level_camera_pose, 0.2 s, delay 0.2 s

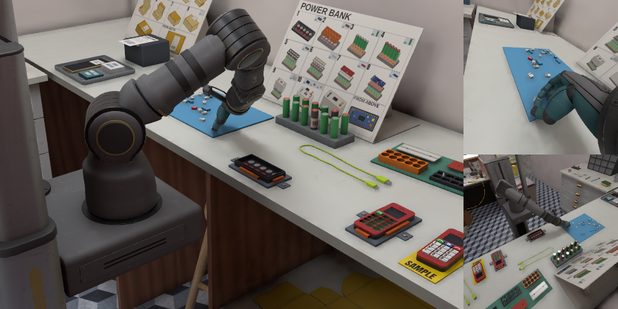R -44 629 1449, -48 87 9, 17 0 98, 0, tips 15 29 91, 15 47 92, 6 36 58. Base. Camera 640, 0 44 90, 100 0 0
R489657612452587509517500598000t500500500i500500500m500500500 B500500500

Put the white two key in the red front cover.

R490650611452588509518500598000t501504498i500497498
